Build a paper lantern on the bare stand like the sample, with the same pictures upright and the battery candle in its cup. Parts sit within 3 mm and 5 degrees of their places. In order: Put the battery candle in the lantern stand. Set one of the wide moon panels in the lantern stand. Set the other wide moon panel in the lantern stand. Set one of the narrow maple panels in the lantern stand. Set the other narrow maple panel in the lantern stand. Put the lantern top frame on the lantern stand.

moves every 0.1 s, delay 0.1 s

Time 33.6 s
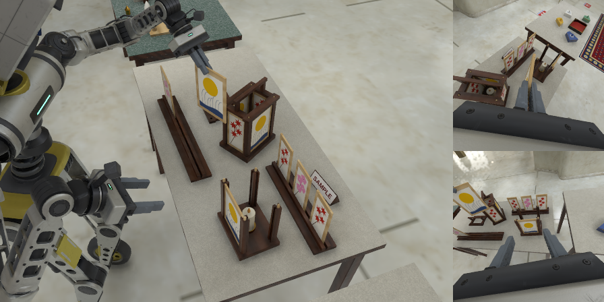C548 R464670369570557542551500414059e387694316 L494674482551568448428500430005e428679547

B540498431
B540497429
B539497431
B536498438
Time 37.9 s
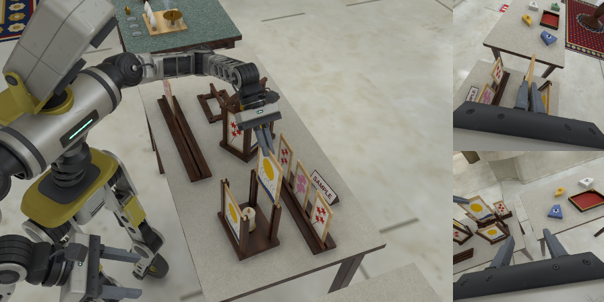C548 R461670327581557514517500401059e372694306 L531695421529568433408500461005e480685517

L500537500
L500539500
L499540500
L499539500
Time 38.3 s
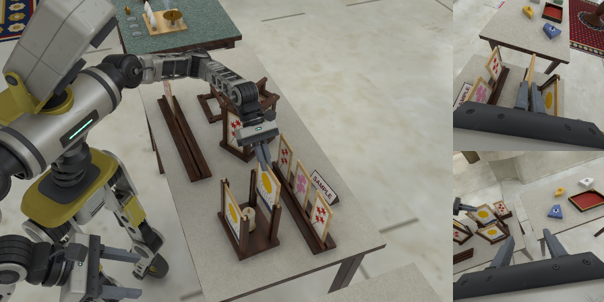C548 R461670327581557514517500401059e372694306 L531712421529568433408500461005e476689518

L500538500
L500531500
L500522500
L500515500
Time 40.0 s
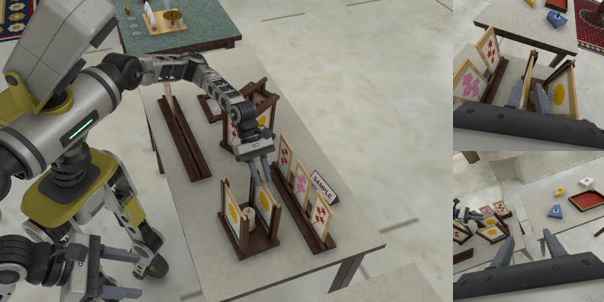C548 R461670327581557514517500401059e372694306 L529722425529568433408500461024e473689521

L507475506
L518486499500501499504
L532497491
L542504485500502499503
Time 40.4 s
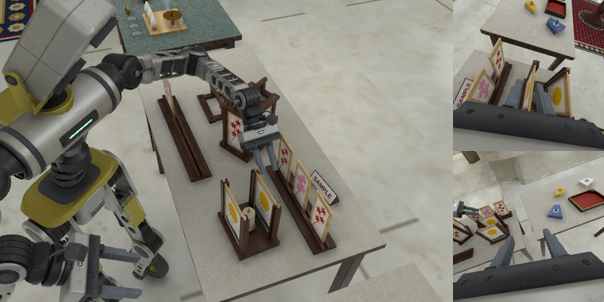C548 R461670327581557514517500401059e372694306 L537715425529568433408500461028e477689518

L547507482501502499500
L549507481501502498503
L550507481501502498500
L549507482
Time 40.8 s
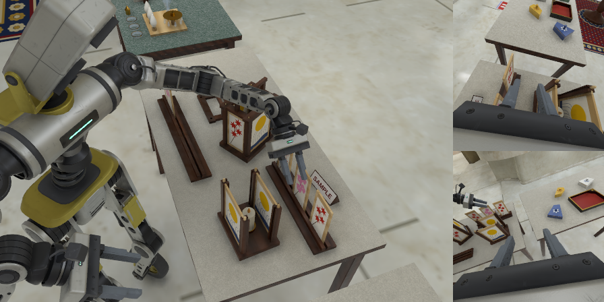C548 R461670327581557514517500401059e372694306 L558718417527568432406502465034e488695498

L541506485500501499500
L531505488500501498500
L518503494
hold
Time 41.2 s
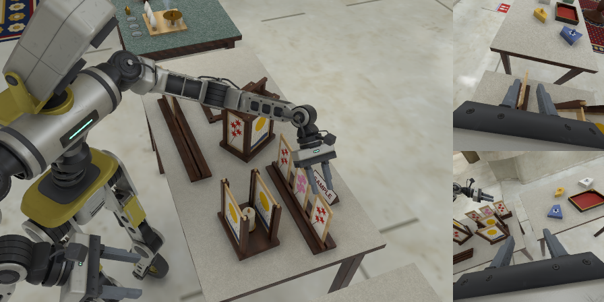C548 R461670327581557514517500401059e372694306 L572720411526568432406503467034e495693484

L501501501
hold
hold
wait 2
Le503493505
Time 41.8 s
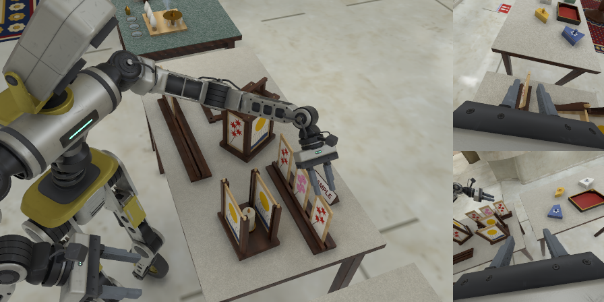C548 R461670327581557514517500401059e372694306 L572720412527568432406504466034e495693484

Le505488508
Le505485509
L500500500e505484509
Le505484508
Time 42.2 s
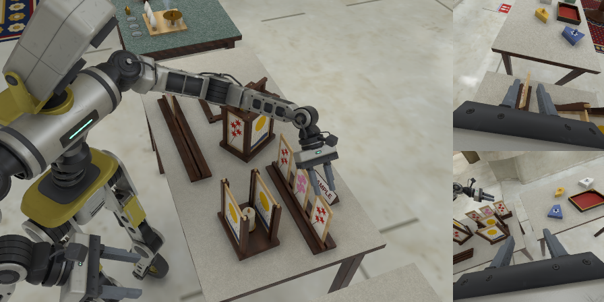C548 R461670327581557514517500401059e372694306 L572720412527568432406504466034e496687488

Le505484507
Le504484506
Le504485504
Le504485503
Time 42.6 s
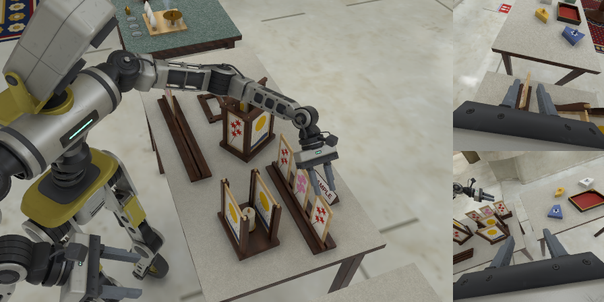C548 R461670327581557514517500401059e372694306 L572720412527568432406504466034e498680491

Le503487503
hold
hold
hold
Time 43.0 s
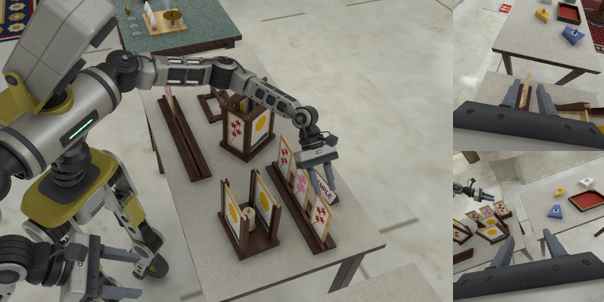C548 R461670327581557514517500401059e372694306 L572721412527568432406504466034e499677491

L501509496
L502518493
L503522491
L504522491
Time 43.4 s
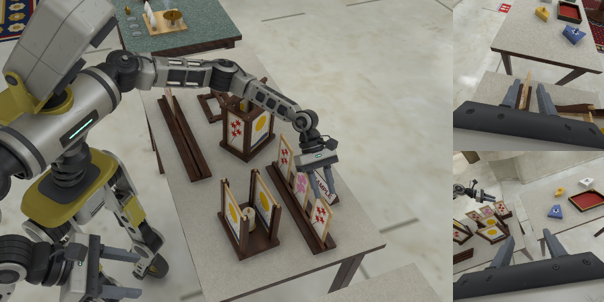C548 R461670327581557514517500401059e372694306 L573725410527568432406504466034e499679488

L503518493
L502513495
L501507497
hold
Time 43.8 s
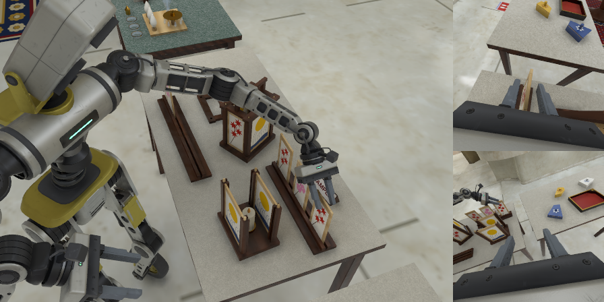C548 R461670327581557514517500401059e372694306 L574732407527568432406504466034e499682483

hold
L500500500500500500484
hold
hold
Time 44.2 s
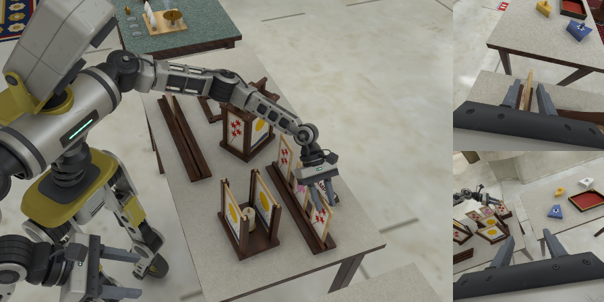C548 R461670327581557514517500401059e372694306 L574733407527568432406504466018e499682483

hold
L500499500500500500482
hold
hold
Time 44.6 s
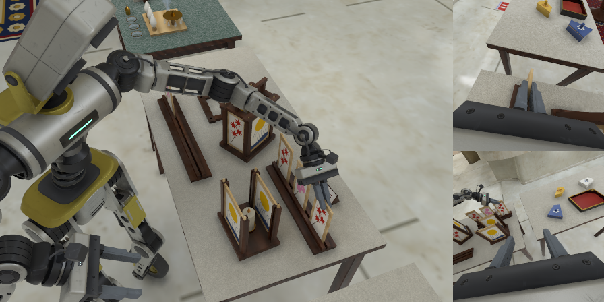C548 R461670327581557514517500401059e372694306 L574733407527568432406504466005e499682483

hold
L500500500
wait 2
L499488500
L499475500
L499467500
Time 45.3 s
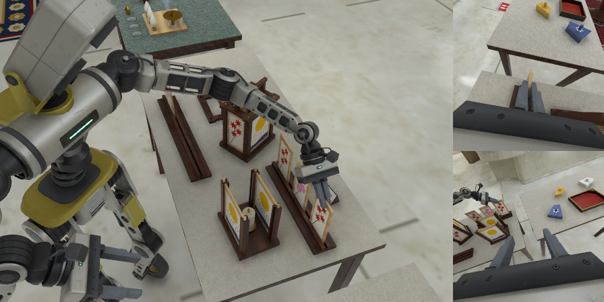C548 R461670327581557514517500401059e372694306 L574727407527568432406504466005e500680485

L498465498
L495463493500496501500
L492460488500492501500
L488458482500489500500
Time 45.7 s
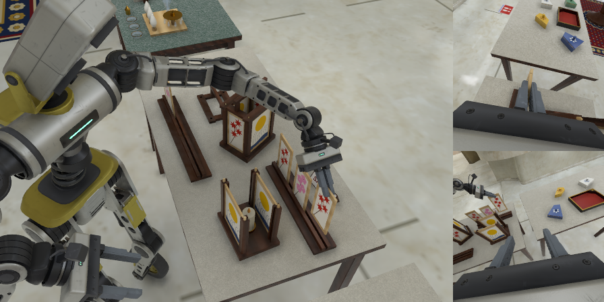C548 R461670327581557514517500401059e372694306 L572711404531568434408503461005e501672488

L485458478500486500500
L484458477500484501500
L484458477499484501500
L484458476499484501500
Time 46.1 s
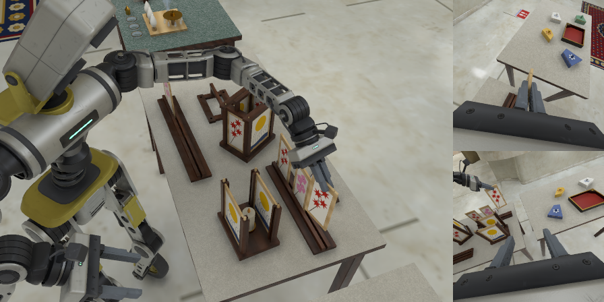C548 R461670327581557514517500401059e372694306 L565693394545568442419503442005e502663487

L484458476499484501500e506478479
L484458477500484500500e505476474
L484460478500485500500e503477473
L486467482499488501500
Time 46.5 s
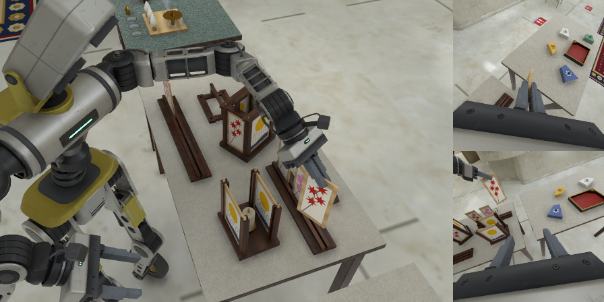C548 R461670327581557514517500401059e372694306 L558675384557568453435503424005e505653476

L491476487499491501500
L496487493500495500500
L498496498
hold
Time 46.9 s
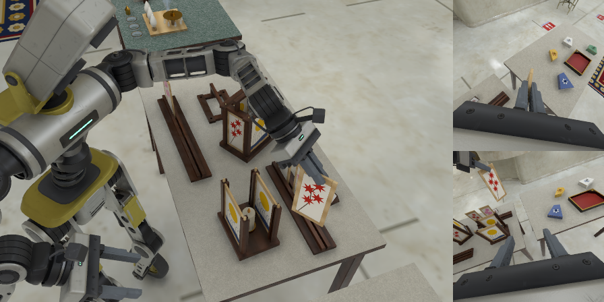C548 R461670327581557514517500401059e372694306 L555668381560568458441502419005e505650471

hold
B499500501
B494500509
B485500523
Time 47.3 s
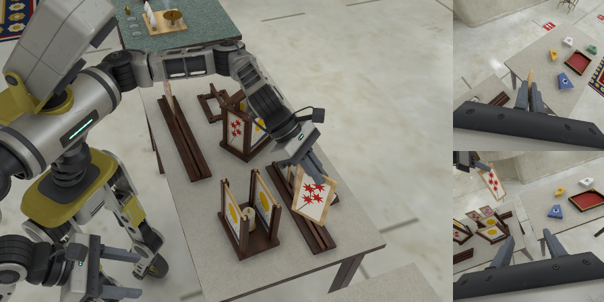C548 R462670328581557515518500402059e372694307 L555668382560568459442502418005e503650473

L499499502 B475499539
R499499502 L499499503 B467498552
R500499502 L499499502 B461498562
L499500501500499500500 B457498567
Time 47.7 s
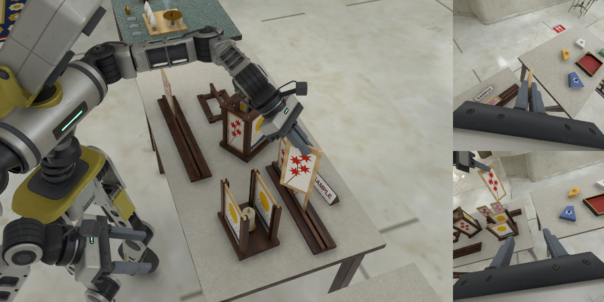C548 R463670342578557525530500405059e376694309 L549668408565568466452502412005e490650487

B456497569
B458497566
L500499499 B463498559
L501500499 B470499548
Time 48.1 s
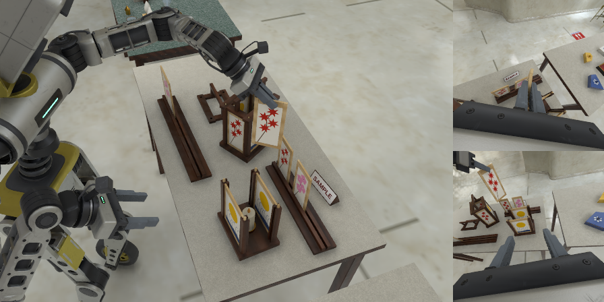C548 R461670369571557541550500414059e385694318 L530668452571568482474502403005e451650519

B478499535
L501501498 B488499519
R500501498
L502501497
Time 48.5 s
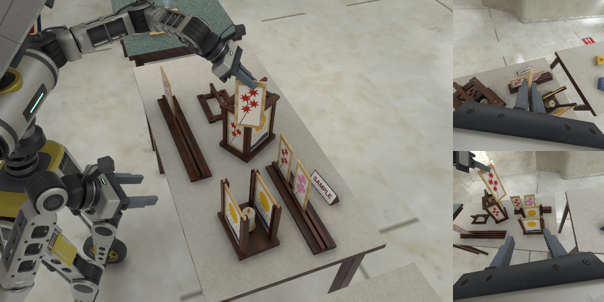C548 R459670376568557546556500417059e387694321 L522668464572568487481502402005e439650525

R501501499 L502501499
hold
hold
L500500500
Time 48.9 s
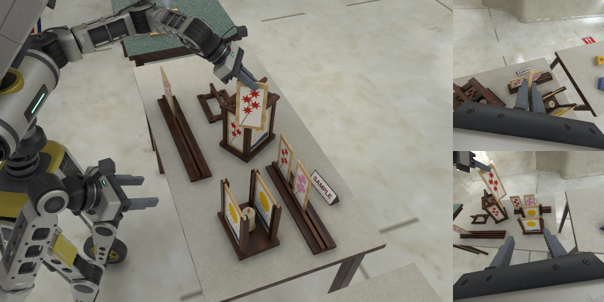C548 R459670376568557546556500417059e387694320 L523668463572568487481502402005e440649525

hold
hold
L498502492500496500500
L496504484500491500500
L494506476500486500500
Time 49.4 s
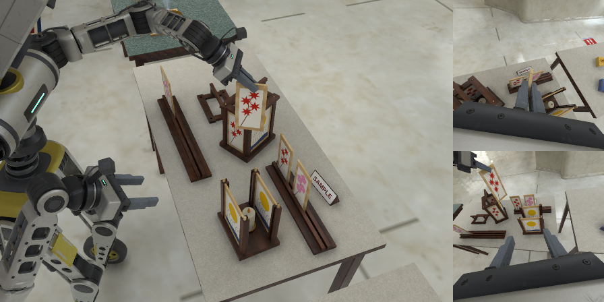C548 R459670376568557546556500417059e386694320 L522669460573568492487502401005e441649521

L493507472499484500500
L492508469499483499500
L491509469500482499500
L491509469500482500500
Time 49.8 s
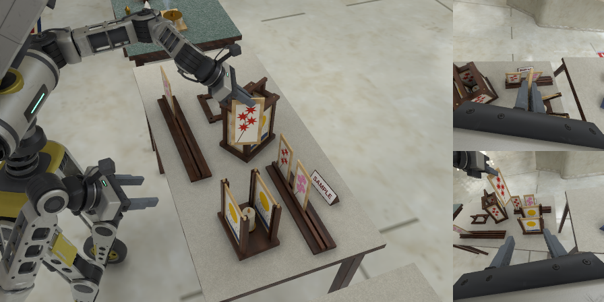C548 R459670376568557546556500417059e387694320 L519673447573568510512501401005e446648505

L491508469500483500500
L492509473500485500500
L494511478499487500500
L496515485499491500500
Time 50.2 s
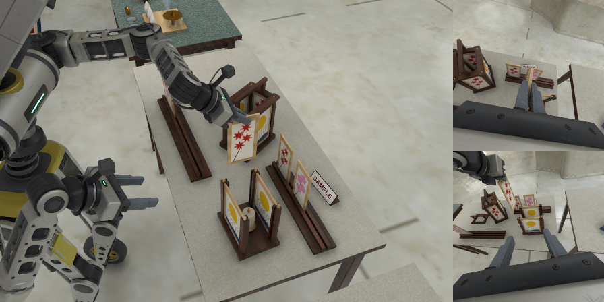C548 R459670376568557546556500417059e387694320 L516677435569568526535500406005e447649486

L497517491500495499500
L499511496
L500504499500500500500
hold
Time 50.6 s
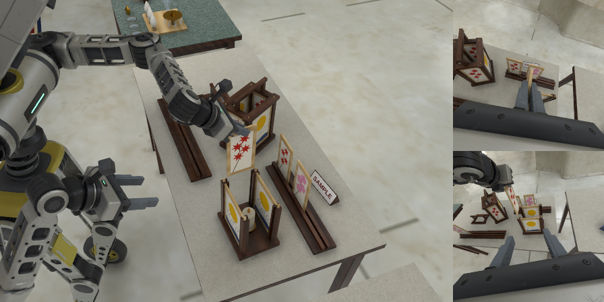C548 R459670376568557546556500417059e386694320 L515681433568567529539500408005e447651482

hold
hold
L500502500
L500504500
L500506499
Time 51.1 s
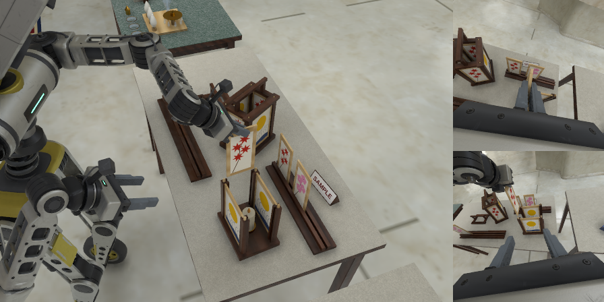C548 R459670376568557546556500417059e386694320 L515682433568568529539500408005e447651482

L500506499
L500505500
L500505500
L500505500
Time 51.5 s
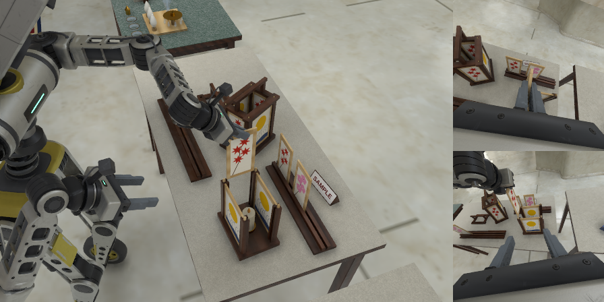C548 R459670376568557546556500417059e386694320 L515685433568568529539500408005e447653482

L500505500
L500505500
L500505500
L500505500
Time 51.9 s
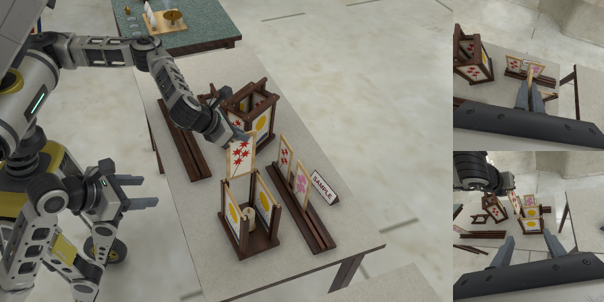C548 R459670376568557546556500417059e386694320 L515687433568568529539500408005e447654482

L500503500
hold
L500500500
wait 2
L500507500
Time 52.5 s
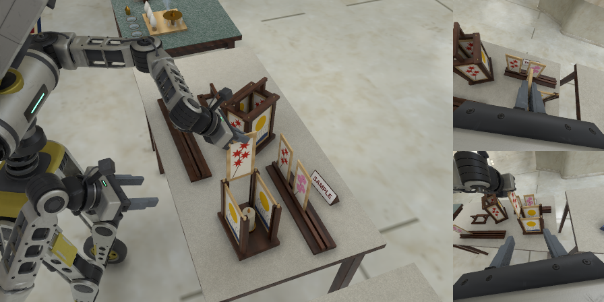C548 R459670376568557546556500417059e386694320 L515688433568568529539500408005e447654482

L500516500
L500524500
L500529500
L500534500
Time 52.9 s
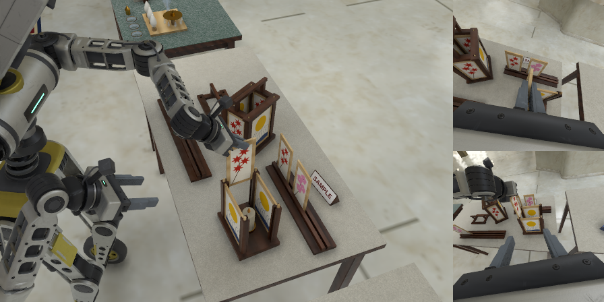C548 R459670376568557546556500417059e386694320 L515697433568568529539500408005e448659482

L500537500
L500539500
L500539500
L500539500
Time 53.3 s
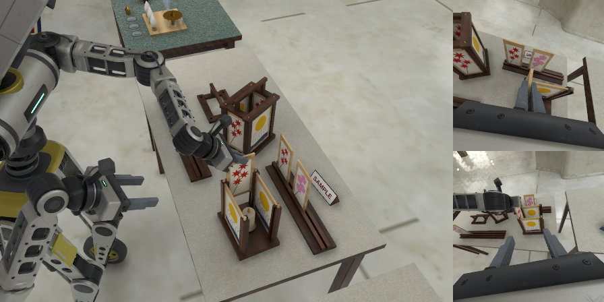C548 R459670376568557546556500417059e386694320 L515714433568568529539500408005e447667481

L500538500
L500532500
L500522500
L500515500
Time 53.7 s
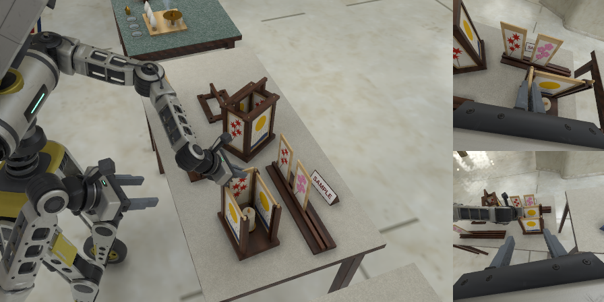C548 R459670376568557546556500417059e386694320 L515727433568568529539500408005e446673480

L500512500
L500507500
L500502500
hold
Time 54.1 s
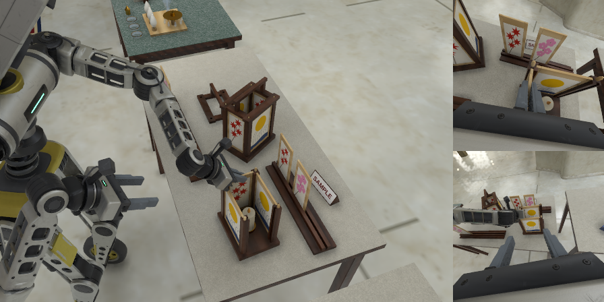C548 R459670376568557546556500417059e386694320 L515731433568568529539500408005e445676478

hold
L500501500500500501519
hold
hold
hold
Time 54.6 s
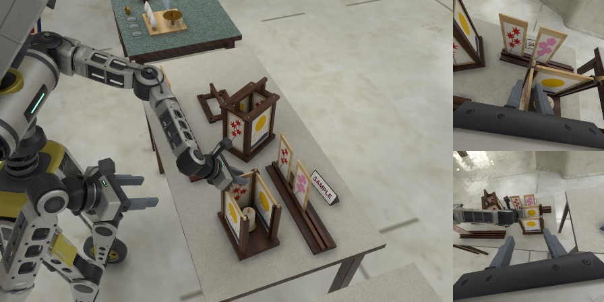C548 R459670376568557546556500417059e386694320 L515731433567568529539500408024e445676478

R502502501500499500500 L498496499
R508507506499495500500 L494486498
R516513511499490501496 L490476497
R522518515498486501500 L487469497
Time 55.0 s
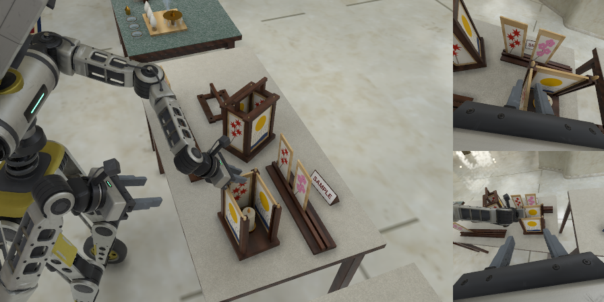C548 R463673378564558551562500422055e389695322 L513725432567568529539500408024e446673480

R526521517498484501496 L484468500500500500504
R527523518498483501500 L482473509
R527523518497482501497 L480482519500500500505
R528523518497482500500 L476489530
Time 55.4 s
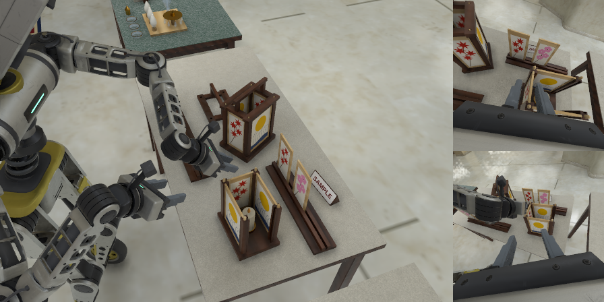C548 R474683386548561563580499440048e399697329 L505714435568568528539500408033e447668489

R527522518497483500496 L474493538500499500506e500491543
R527523517497483501500 L473494542e498482544
R527523516497483501497 L472495542500500500506e495484542
R527523516497483500500 L471495542
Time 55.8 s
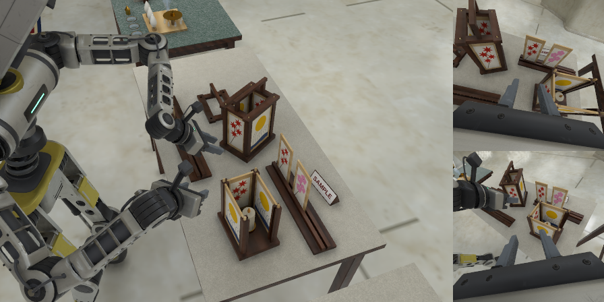C548 R486693394529564571593498464041e411695339 L493711452568567528539499408045e446662507

R527522516497483500497 L471495542500499501506
R527522516497483500500 L471494542
R526521515498484500500 L472494542501499501506
R520517512498487500500 L472495542
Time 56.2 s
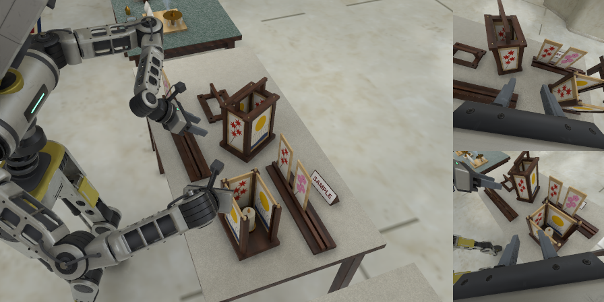C548 R498703401510567574599497489038e424687352 L480708470568568528539499408057e440661526

R514512507498492499500 L474495539500500500503
R507506503499497499500 L479496531
R502501500499499499497 L485498521e485495520
R500500499500500500500 L493499510
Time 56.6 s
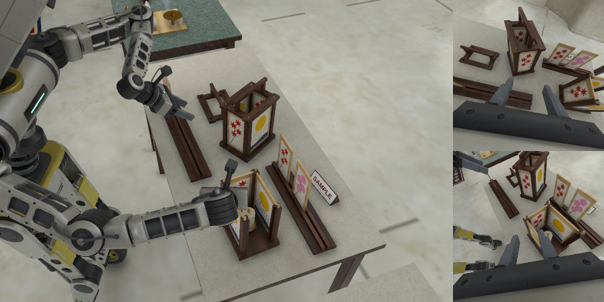C548 R501706403504568573600496498037e429682357 L471706483568568528539499408060e431659539

hold
hold
hold
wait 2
B501500502
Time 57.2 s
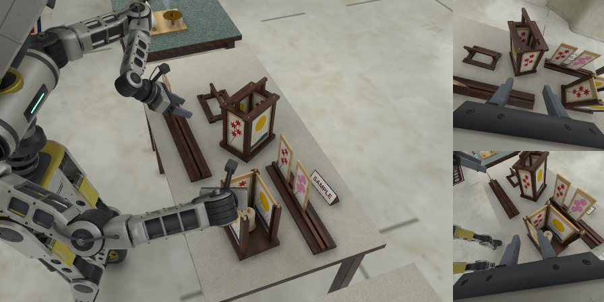C548 R501706403504568573600497497035e428682357 L471706484568568528539499408060e431659540

B505500512
B511500528
R501501502 L501501502 B517501544
B521501556
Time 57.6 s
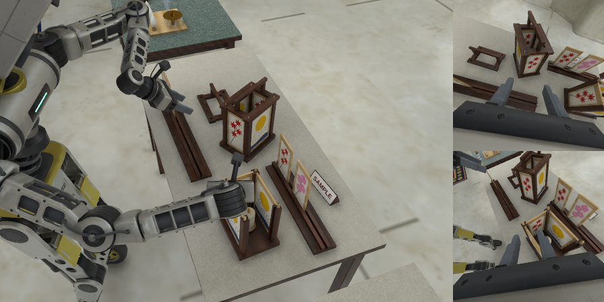C548 R508706414499568573600497505035e439683363 L471706492565568533546500411060e427659545

R501500502 B524501564
L499500500 B525501566
B524502562
B520501553
